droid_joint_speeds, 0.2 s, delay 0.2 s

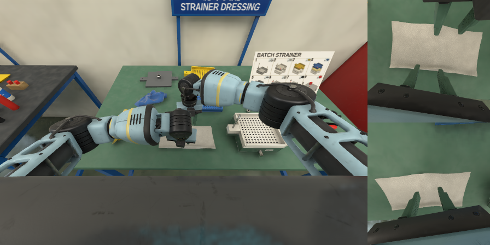R joints 98 6 -98 63 -86 85 46, 509 -29 61, -22 -2 -98, 17 -99 -1, 45. L joints 81 16 -85 108 51 -94 82, 407 6 63, 22 -2 -98, -11 -99 -1, 45. Torso joints 465. Base. Head 0 54. Camera 148 0 573, 58 0 -81, 0 -100 0

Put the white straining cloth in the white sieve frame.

[-0.01, -0.07, 0.01, -0.10, 0.03, 0.03, 0.15, 0.59, 0.02, -0.10, -0.04, -0.10, -0.02, 0.00, 0.25, 0.59, -0.002, 0.000, 0.000, 0.00, 0.00, 0.00]
